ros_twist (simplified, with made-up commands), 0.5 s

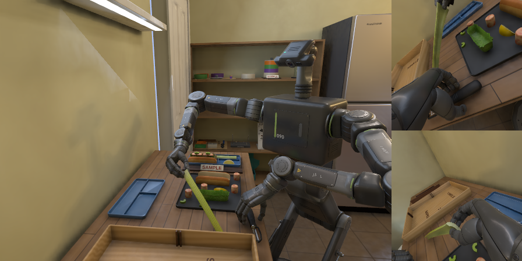R 480 -192 1000, 7 87 -49, 100 -8 -1, 7, tips 15 33 124, 24 55 125, 7 55 126, -10 43 56, -22 42 51. L 356 47 878, -1 -1 -100, -78 63 0, 44, tips 15 -17 124, 20 -76 125, 4 -76 125, -12 -77 122, -28 -79 109. Base. Camera 967 535 1404, -58 -77 -26, -79 61 -2

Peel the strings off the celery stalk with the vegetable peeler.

right_twist: {linear: {x: -0.001, y: 0.000, z: 0.000}, angular: {x: 0.00, y: 0.00, z: 0.00}}
right_gripper: {position: 0.000}
right_thumb: {thumb_x: 0.002, thumb_y: -0.001, thumb_z: 0.001}
right_index: {index_x: 0.000, index_y: 0.000, index_z: 0.000}
right_middle: {middle_x: 0.000, middle_y: 0.000, middle_z: 0.000}
right_ring: {ring_x: 0.000, ring_y: 0.000, ring_z: 0.000}
right_little: {little_x: 0.000, little_y: 0.000, little_z: 0.000}
left_twist: {linear: {x: 0.000, y: -0.001, z: -0.006}, angular: {x: 0.00, y: 0.00, z: 0.00}}
left_gripper: {position: 0.044}
left_thumb: {thumb_x: 0.000, thumb_y: 0.000, thumb_z: 0.000}
left_index: {index_x: 0.001, index_y: -0.002, index_z: 0.000}
left_middle: {middle_x: 0.000, middle_y: 0.000, middle_z: 0.000}
left_ring: {ring_x: 0.000, ring_y: 0.000, ring_z: 0.000}
left_little: {little_x: 0.000, little_y: 0.000, little_z: 0.000}
cmd_vel: {linear: {x: 0.000, y: 0.000}, angular: {z: 0.000}}
